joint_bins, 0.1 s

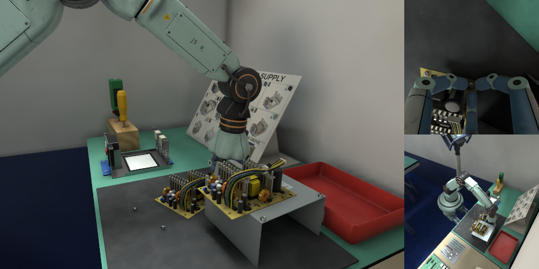R joints 5 29 86 4 57 75, 526 -32 10, -7 5 -100, 14 -99 -6, 14, tips 0 -15 133, 13 8 132, -13 8 132. Torso joints 93. Base. Camera 247 -522 330, 39 87 -31, 91 -41 1

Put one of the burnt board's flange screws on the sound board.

128 129 128 128 128 128 26 128 128 128 128 128 128 128 128 128 128 128 128 128
